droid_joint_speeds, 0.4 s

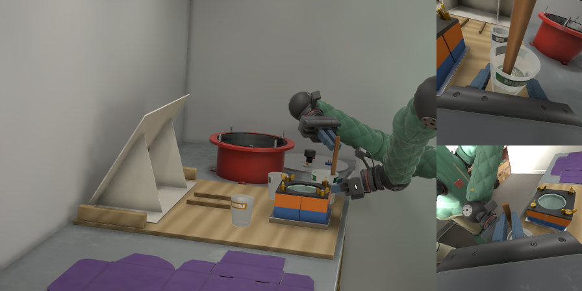R joints 32 76 -12 109 -30 89 -64, 582 -436 179, -18 91 -37, 98 20 0, 11. L joints 116 -15 -112 106 31 -72 -60, 600 -449 51, 82 -47 -32, -50 -87 0, 67. Torso joints 458. Base. Camera 1301 1446 576, -20 -96 -21, -98 19 7

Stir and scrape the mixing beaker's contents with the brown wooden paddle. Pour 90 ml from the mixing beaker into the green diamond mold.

[0.21, -0.16, -0.09, -0.38, -0.11, 0.31, -0.03, 1.00, 0.01, 0.00, 0.00, 0.01, 0.00, -0.01, 0.00, 0.42, 0.000, 0.000, 0.000, -0.006]
